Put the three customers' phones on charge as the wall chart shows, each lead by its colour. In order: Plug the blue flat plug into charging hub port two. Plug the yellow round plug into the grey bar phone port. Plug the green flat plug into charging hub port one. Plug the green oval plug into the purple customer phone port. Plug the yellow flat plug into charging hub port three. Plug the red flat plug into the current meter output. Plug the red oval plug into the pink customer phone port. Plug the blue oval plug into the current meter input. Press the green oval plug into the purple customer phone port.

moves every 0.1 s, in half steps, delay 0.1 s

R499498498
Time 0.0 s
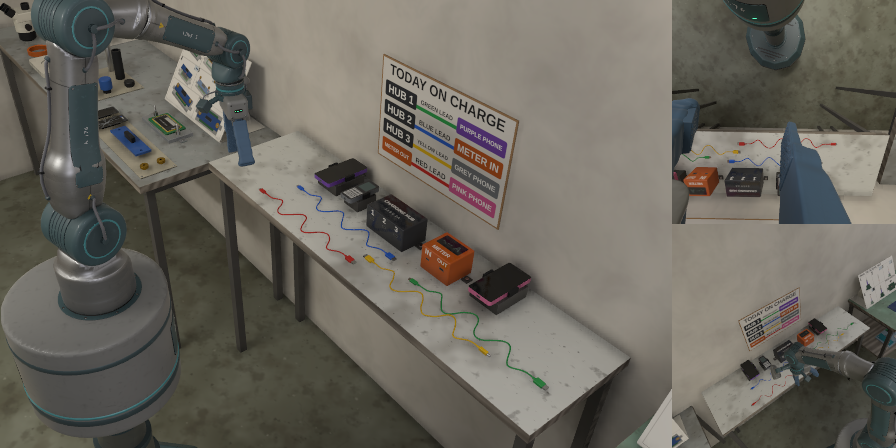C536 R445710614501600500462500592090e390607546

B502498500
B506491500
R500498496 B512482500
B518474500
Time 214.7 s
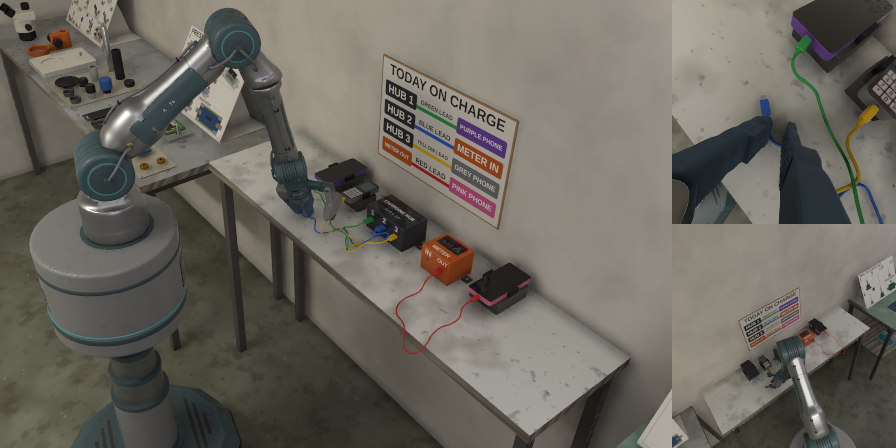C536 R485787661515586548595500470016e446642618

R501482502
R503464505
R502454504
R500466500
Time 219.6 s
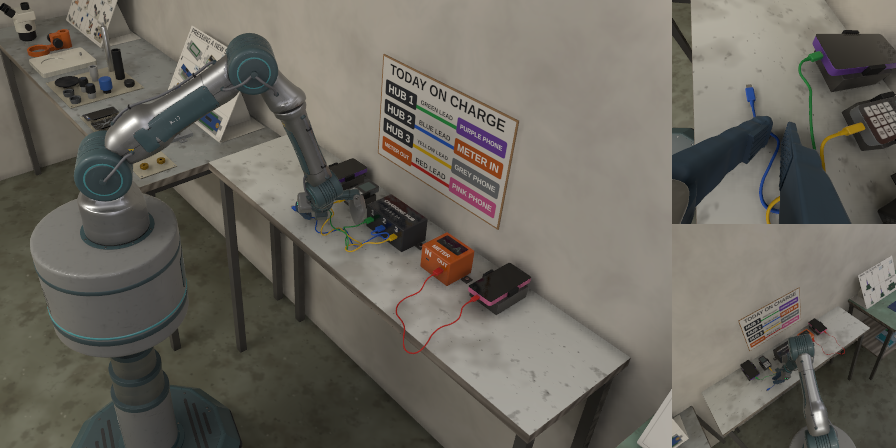C536 R490787657492576564599499513016e456651607

R458498472
R461498473
R469498480
R477496487
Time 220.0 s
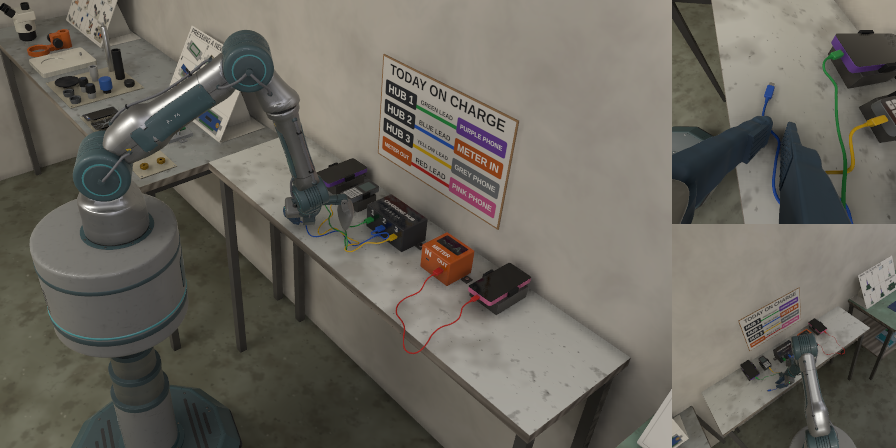C536 R483787651492576564599499513016e455649604

R491490496
R501482502
R503468505
R502456504
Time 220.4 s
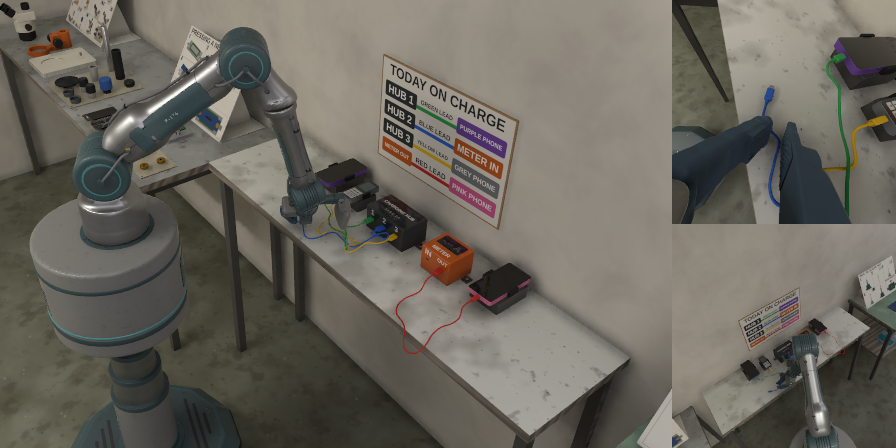C536 R482784651492577564599499513016e453646603

R499468503
hold
hold
hold
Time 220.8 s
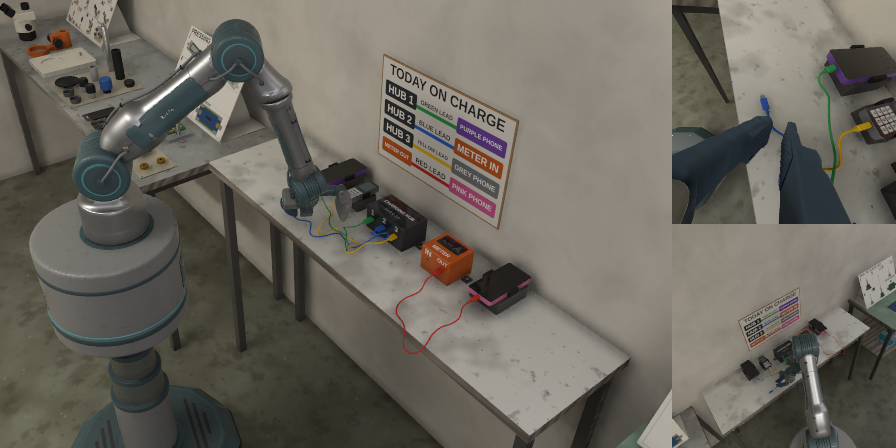C536 R483780651492577564599499513016e451643603

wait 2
R496496502503496501524
R494496505505494502500
R488494511513488502500
R483494516517482502500
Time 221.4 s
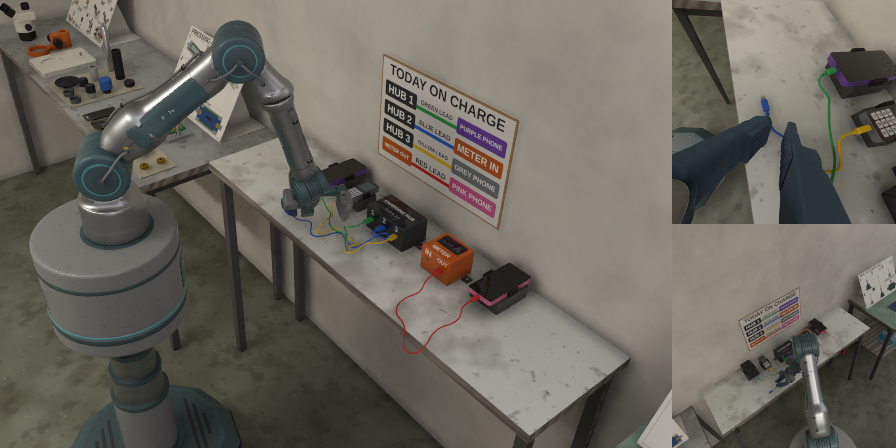C536 R482779652489575566599500517035e452645603

R482492516520478503500
R480492517522478502500
R480492517523478501500
R478492518524476503500
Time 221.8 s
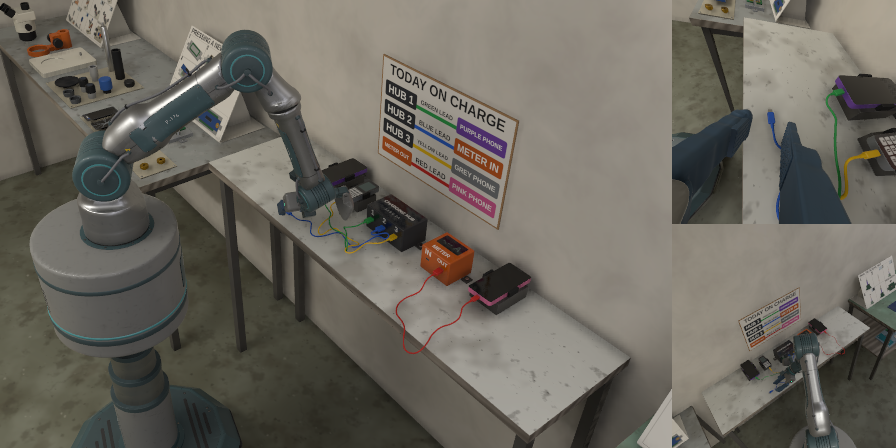C536 R478778656476564573595499532040e457651602

R480490517522476504500
R481490519522476504500
R478492518522476504500
R480492517522478504500
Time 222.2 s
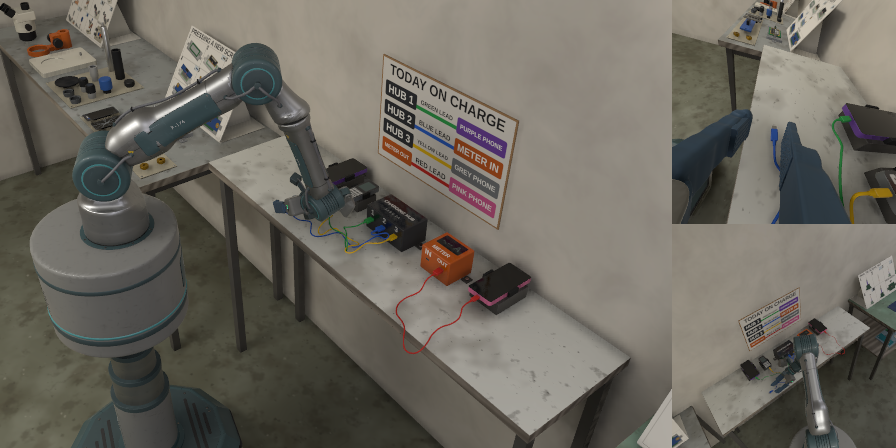C536 R474777659460551576587495549040e461659604

R482492516522480502500
R482492514520480503500
R485494510515486503500
R490496507510492502500
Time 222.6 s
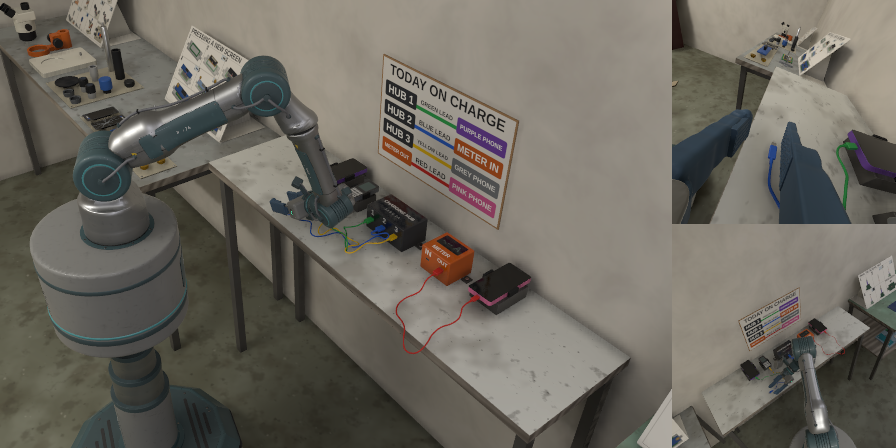C536 R470776662447538576579490561040e465666606

R493496504504496500500
hold
hold
hold
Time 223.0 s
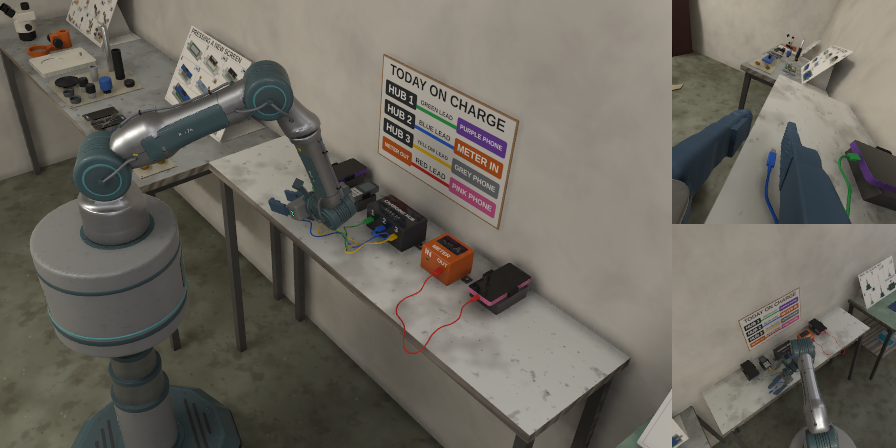C536 R469776663445535575577488562040e465667606

R499504503
R500510504500500500484
R501518506500502500500
R502524508500502500479
R502526508
